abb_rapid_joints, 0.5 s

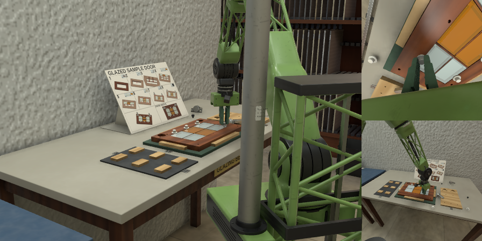R joints 2 32 121 0 27 -3, 717 -21 36, 0 0 -100, -2 100 0, 12. Torso joints 558. Base. Camera -910 575 497, 94 -23 -25, -24 -97 0
MoveAbsJ [1.8,32.1,120.8,-0.2,27.1,-2.9], vmax, fine, tool0;
g_MoveTo 12.1;
Set_torso [558.0];
Set_base [0.0,0.0,0.0];

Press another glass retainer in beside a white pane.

MoveAbsJ [1.7,32.9,121.2,-0.2,25.9,-2.8], vmax, fine, tool0;
g_MoveTo 0.0;
Set_base [0.2,-0.1,0.0];
